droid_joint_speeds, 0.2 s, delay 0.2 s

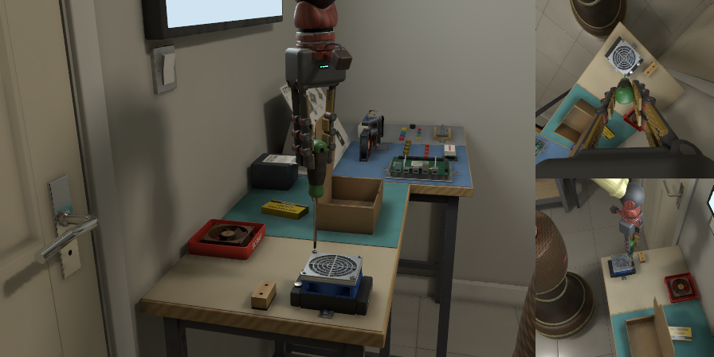R joints 6 5 30 95 0 51 23, 559 -51 255, 0 0 -100, 48 88 0, 31. Torso joints 250. Camera 104 754 506, 54 -78 -30, -83 -56 -3

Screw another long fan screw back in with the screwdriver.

[0.00, -0.01, 0.00, 0.01, 0.00, -0.01, -2.10, 0.86, 0.000]
